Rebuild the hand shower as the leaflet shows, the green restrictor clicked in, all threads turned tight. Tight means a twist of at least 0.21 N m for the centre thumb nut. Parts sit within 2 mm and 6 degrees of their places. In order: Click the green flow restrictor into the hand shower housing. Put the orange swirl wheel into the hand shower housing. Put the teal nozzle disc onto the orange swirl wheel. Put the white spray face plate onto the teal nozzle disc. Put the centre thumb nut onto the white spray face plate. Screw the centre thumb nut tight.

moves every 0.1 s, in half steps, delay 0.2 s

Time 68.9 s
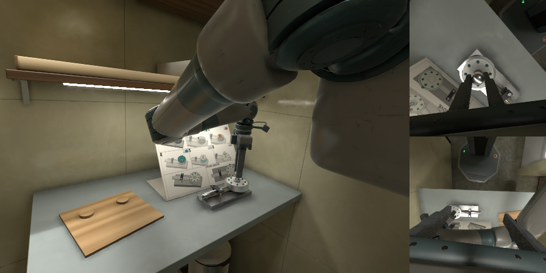C513 R529498388501600499416501446128e593403435 L539583439500600500503500400029e476526383

L500512497
L500510497
L500506497
hold
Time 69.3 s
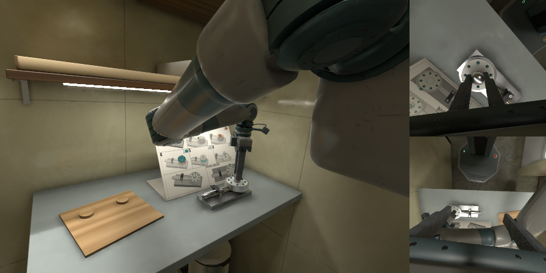C513 R529498388501600499416501446128e593403435 L540585439500600500503500400029e477527383

hold
L501504498500514500500
L501504498500534500500
L501504498500572500500
L501504498500604500500e488464514
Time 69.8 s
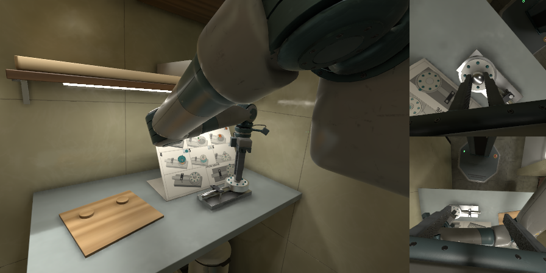C513 R529498387501600499416501446128e593403435 L540586439500600500502500400029e476527383

L501504498500626500500
L500504497500634500500
L500504497500636500500
L500504497500638500500e491460513
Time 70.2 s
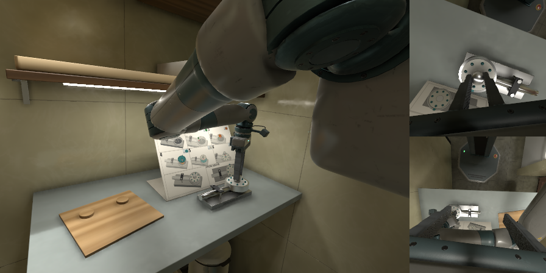C513 R529498387501600499416501446128e593403435 L540586439500600500451500413029e475522384

L501502498502638501500
L501502498502636501500
L501502498500636500500
L501502498500636500500
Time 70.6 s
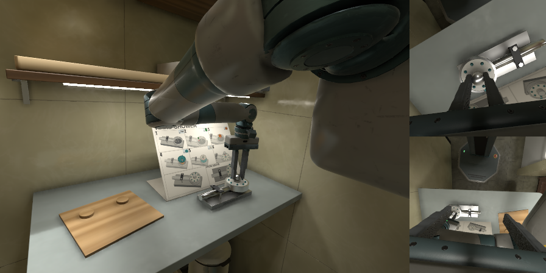C513 R529498387501600499416501446128e593403435 L540586439500600500403500476029e473515387

L501502498500636500500e501468511
L501502498500636500500
L501502498500638500500
L501502498500638500500
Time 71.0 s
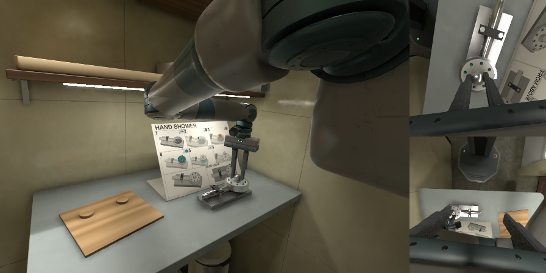C513 R529498387501600499416501446128e593403435 L539586439500600500415500553029e472509388

L501502498500636500500e502472510
L501502498500636500500
L501502498500636500500
L501502498500636500500
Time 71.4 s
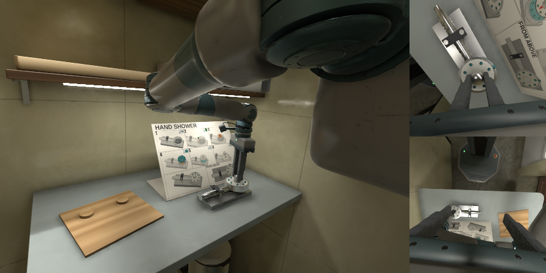C513 R529498387501600499416501446128e593403435 L539586439500600500481500598029e472504390

L503502497500636500500e500476506
L503502497500636500500
L503502497500636500500
L503502497500636500500
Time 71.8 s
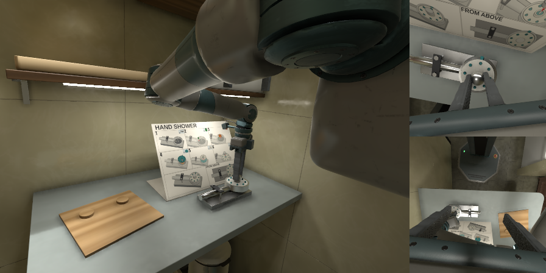C513 R529498387501600499416501446128e593403435 L539586439500600500558500581029e472500391

L503502497500636500500
L501502496500636500500e503482505
L501502496500636500500
L501502496500630500500
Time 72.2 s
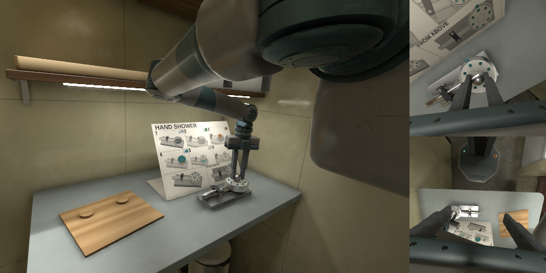C513 R529498387501600499416501446128e593403435 L539586439499600500599500514029e473496392

L500502497500592500500
hold
hold
hold
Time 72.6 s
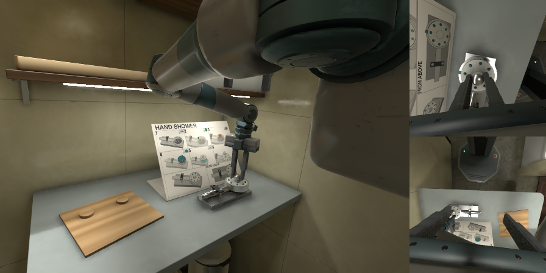C513 R529498388501600499416501446128e593403434 L540586439500600501582501443029e473493393

hold
L501498498
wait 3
L500498497500500500510
L500498497500500500509
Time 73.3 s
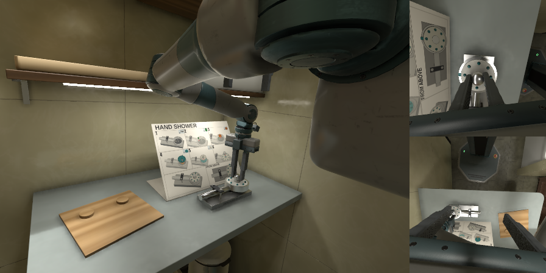C513 R529498388501600499416501446128e593403434 L540586439500600501578501438029e473493393

hold
hold
L501498498500494500500
L501498498500480500500
L500498497500456500500
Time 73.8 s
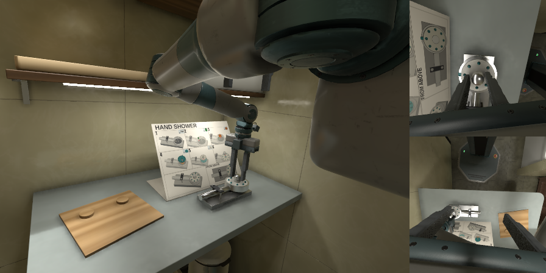C513 R529498388501600499416501446128e593403434 L540586439500600500578501438038e473493393

L500500497500422500500
L500500497500394500500
L501500496500376500500e498516496
L500498497500372500500
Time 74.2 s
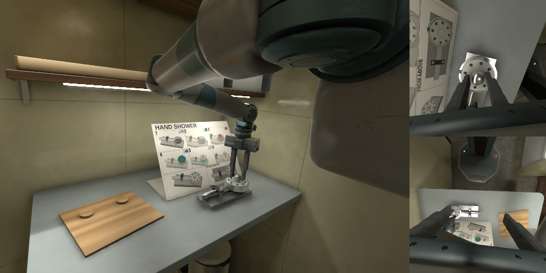C513 R529498388501600499416501446128e593403434 L539586439500600500590500457038e473494393

L501498498500370500500
L501498498500370500500
L500498497500370500500e497518495
L500498497502370501500
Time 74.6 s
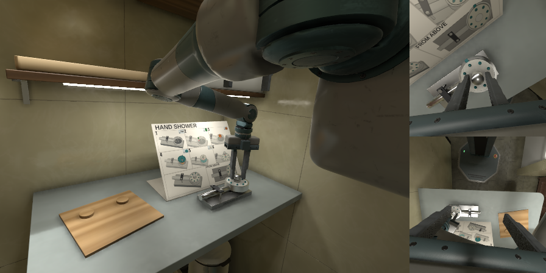C513 R529498388501600499416501446128e593403434 L540586439500600500595500530038e472497392

L500498497502370501500
L501500498500370500500
L501498498500370500500
L501498498500370500500e504526495
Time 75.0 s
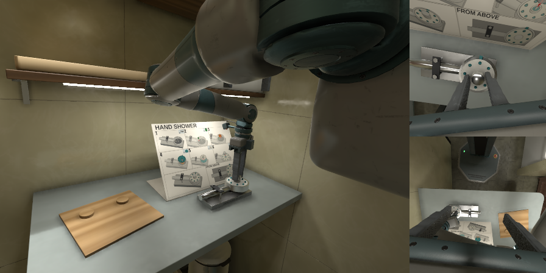C513 R529498388501600499416501446128e593403434 L539586439500600500546500589038e472500391

L501498498500370500500
L500498497500370500500
L500498497500370500500e501526493
L500500497500370500500
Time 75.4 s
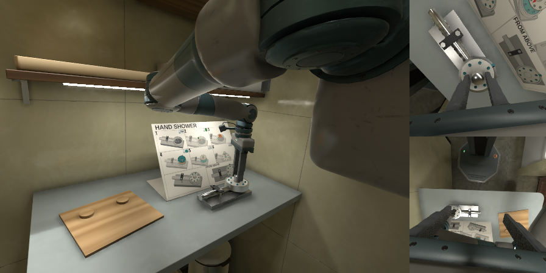C513 R529498388501600499416501446128e593403434 L540586439500600500470500595038e472505390

L501498498500372500500
L501500498500372500500
L501498498500370500500e507530492
L500498497500370500500
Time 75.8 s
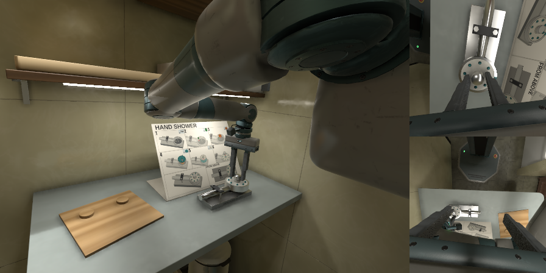C513 R529498388501600499416501446128e593403434 L540586439500600500412500547038e472510388

L500498497500370500500
L500500497500370500500
L501500498500370500500e511534491
L501498498500370500500
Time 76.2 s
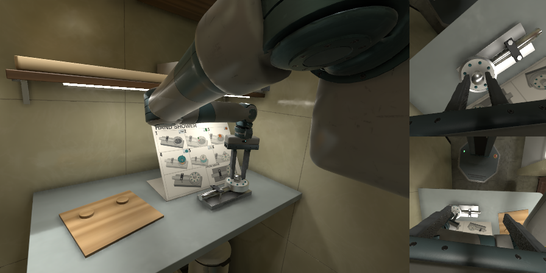C513 R529498388501600499416501446128e593403434 L539586439500600500404500471038e473515386

L501498498500370500500
L500498497500370500500
L501498498502370501500e518540489
L501498498502388501500
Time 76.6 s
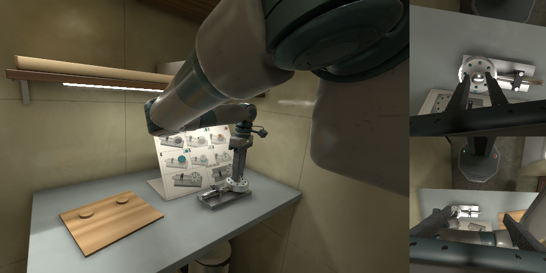C513 R529498388501600499416501446128e593403435 L540586439500600500452500412038e475522384

L501498498500428500500
L500500497500466500500
hold
hold
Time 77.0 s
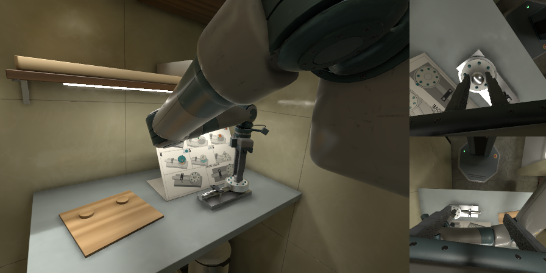C513 R529498387501600499416501446128e593403435 L539586439500600500517500402038e477528382

hold
L501498498500502500463
hold
hold
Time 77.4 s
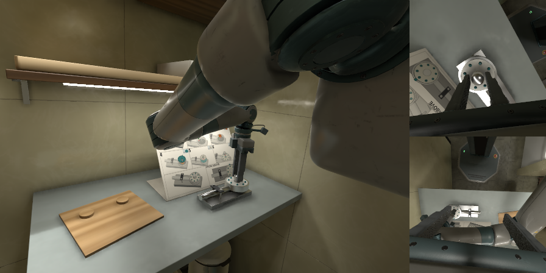C513 R529498388501600499416501446128e593403435 L539586439500600500522500402038e477529382

hold
L501498498500506500500
L501498498500520500500
L501498498500544500500
L501498498500580500500
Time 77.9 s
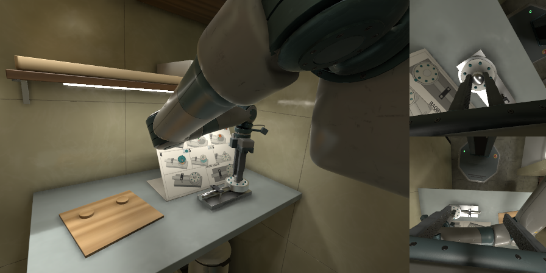C513 R529498387501600499416501446128e593403435 L539586439500600500521500402029e477529382

L501498498500610500500e485460514
L501498498500628500500
L501498498500632500500
L501498498500634500500
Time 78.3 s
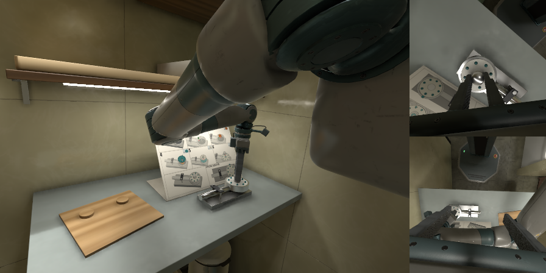C513 R529498387501600499416501446128e593403435 L539586439500600500480500402029e476525383

L501498498500634500500e491460513
L501498498500634500500
L500498497500634500500
L500498497500634500500e495464512
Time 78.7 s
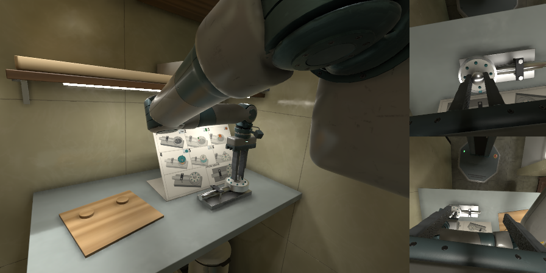C513 R529498387501600499416501446128e593403434 L539586439500600500416500446029e474518386

L500498497500622500500
L500498497500594500500
L500498497500568500500
L500498497500550500500
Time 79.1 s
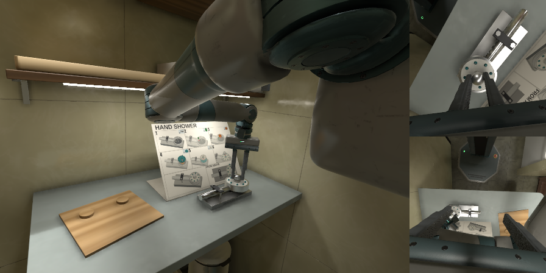C513 R529498388501600499416501446128e593403434 L540587439500600500402500522029e473511388

L500498497500546500500
L500498497500544500500
L500498497500556500500
L500498497500582500500e499478507
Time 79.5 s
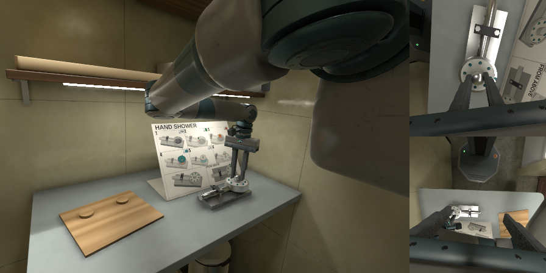C513 R529498388501600499416501446128e593403434 L540587439500600500417500555029e472509388

L500498497500610500500
L500498497500626500500
L500498497500632500500
L500498497500632500500e499470507
